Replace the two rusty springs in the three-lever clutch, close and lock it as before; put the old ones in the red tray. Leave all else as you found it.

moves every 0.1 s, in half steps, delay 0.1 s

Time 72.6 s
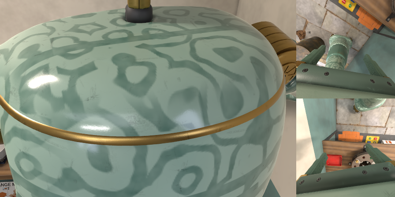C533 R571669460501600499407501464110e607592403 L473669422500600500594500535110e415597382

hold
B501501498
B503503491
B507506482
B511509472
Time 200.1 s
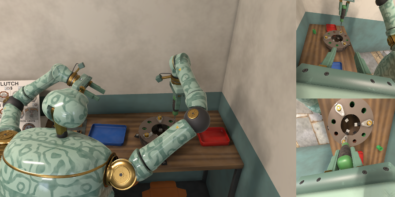C533 R535684513499600499474500597029e544649444 L449677524587542475473500404052e341693528

R500490500499502498500
R498490501499556498500
R498494501500590500500
R500498500501606502500
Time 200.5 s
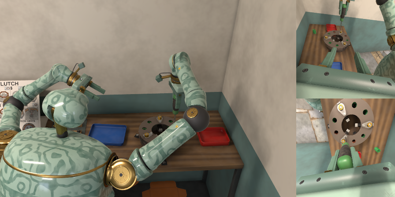C533 R535683513499600499494501600029e543648445 L449677524587542475473500404052e341693528

R500500500500608500500
R499498498500608500500
R497498497500608500500
R499498498500608500500
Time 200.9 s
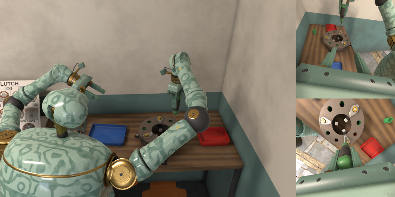C533 R535683513499600499559501581029e544650445 L449677524587542475473500404052e341693528

R499500498500608500500
R499500498500608500500
R497498499500608500500
R497498499500608500500
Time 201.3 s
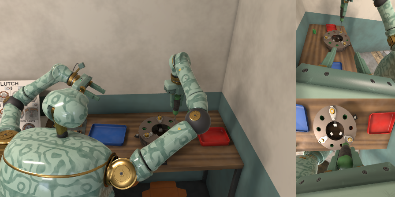C533 R535683513499600499599501516029e545652446 L449677524587542475473500404052e341693528

R499498498500608500500
R499500498500608500500
R499500498500608500500
R497500499500608500500e507520508
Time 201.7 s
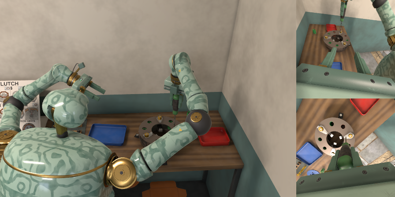C533 R534683513499600499581500442029e546654447 L449677524587542475473500404052e341693528

R497500499500602500500
R500502500498566501500
R498502501
R497500503500504500500
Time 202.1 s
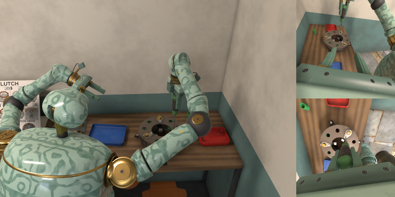C533 R534684513499600499536499407029e547657448 L449677524587542475473500404052e341693528

R494500506
R494500508
R496500506
R499502498
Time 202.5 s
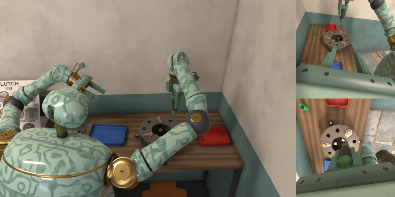C533 R534684514500600497535498406029e546656450 L449677524587542475473500404052e341693528

R502504493
hold
R501502497
hold
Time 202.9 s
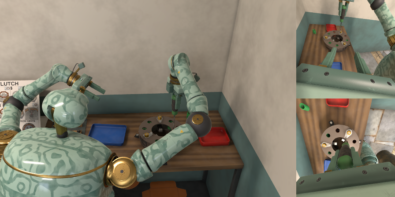C533 R534684513499600499535500406029e547657449 L449677524587542475473500404052e341693528

hold
R499502498501454502500
R499502498500410500500
R499502496500388500500
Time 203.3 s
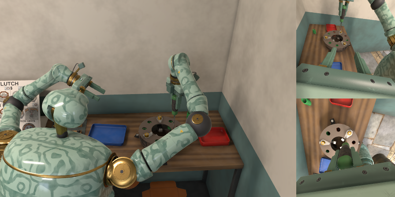C533 R534684513499600499554500416029e547657448 L449677524587542475473500404052e341693528

R499502498500386500500
R501502497500386500500
R501502497500386500500
R501502497500386500500
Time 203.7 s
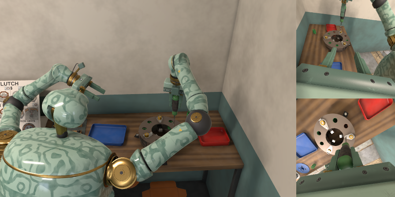C533 R534684513499600499600501491029e546654446 L449677524587542475473500404052e341694528

R501502497499388498500
R501502497499388498500
R501502497499386498500
R504502499500386500500
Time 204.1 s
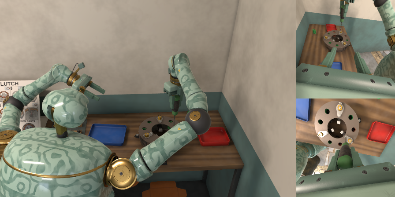C533 R534684513499600499582501558029e545652445 L449677524587542475473500404052e341694528

R504502499500386500500
R504502499500386500500
R502502499501386497500
R503502501501386497500
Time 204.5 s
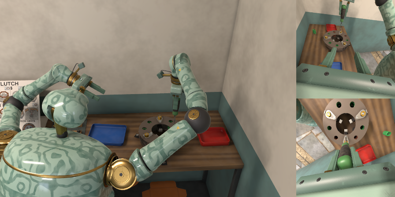C533 R534684512499600499514501599029e544650444 L449677524587542475473500404052e341694528

R503500501499396498500
R503496501500444500500
R502490499502502499500
R501490496502556499500
